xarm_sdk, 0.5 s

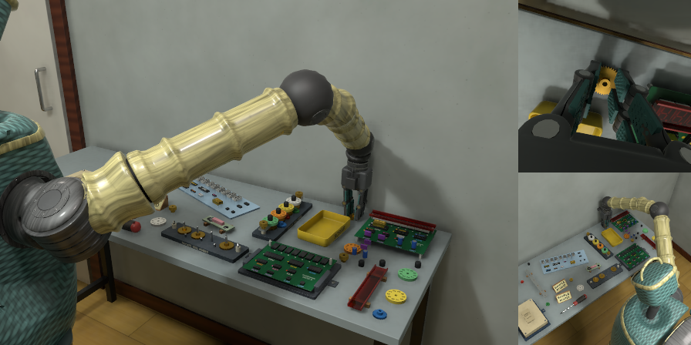R 870 -542 23, 0 0 -100, -11 -99 0, 22. Base. Camera -483 -908 715, 82 43 -38, 46 -89 0
arm.set_servo_cartesian([869.9, -542.1, 23.3, -179.9, -0.2, -6.6])
arm.set_gripper_position(165)
base.move(0.0, 0.0, 0.0)

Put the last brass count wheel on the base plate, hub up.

arm.set_servo_cartesian([863.9, -535.5, 76.1, -179.9, -0.3, -6.6])
arm.set_gripper_position(0)
base.move(0.2, 0.0, 0.0)
